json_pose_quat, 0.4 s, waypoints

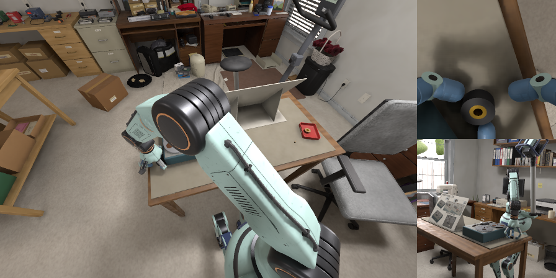R 397 369 13, 0 1 -100, 78 63 0, 46, tips 0 -31 133, 27 16 133, -27 16 133. Base. Camera 45 192 665, 55 -14 -82, -24 -97 0
{"arm": {"position": [0.397, 0.369, 0.013], "rotation": [0.001, -0.431, -0.902, -0.003], "gripper": 0.046, "thumb": [0.000, -0.031, 0.133], "index": [0.027, 0.016, 0.133], "middle": [-0.027, 0.016, 0.133]}, "base": [0.000, 0.000, 0.000]}

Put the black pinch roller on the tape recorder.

{"arm": {"gripper": 0.036, "thumb": [0.000, -0.027, 0.133], "index": [0.022, 0.014, 0.133], "middle": [-0.022, 0.013, 0.133]}}
